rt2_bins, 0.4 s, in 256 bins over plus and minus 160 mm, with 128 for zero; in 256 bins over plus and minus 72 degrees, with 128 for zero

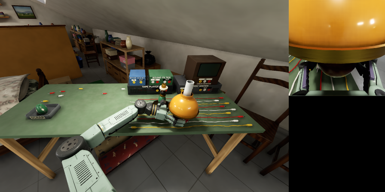R 673 -244 856, -22 -97 -14, -97 22 0, 93. Base. Camera 245 -5 1312, 81 -5 -58, -6 -100 0

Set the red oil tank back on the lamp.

0 133 130 181 128 128 130 74 128 128 128
